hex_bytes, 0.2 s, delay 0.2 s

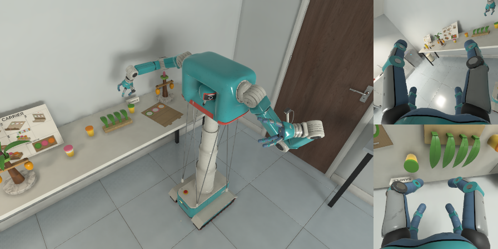R -463 918 1495, -42 89 16, -90 -44 4, 65, tips 0 -39 123, 39 0 123, 0 39 123, -39 0 123. L 346 642 738, -99 14 8, 5 -21 98, 126, tips 0 73 123, 73 0 123, 0 -73 123, -73 0 123. Base. Camera 1163, 1 64 77, 100 -2 0

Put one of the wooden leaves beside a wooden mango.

8057BA8CC9097D0BC67B7800800800800800800800800800800800800800800800800800800000800800800800800800800800800800800800800800800
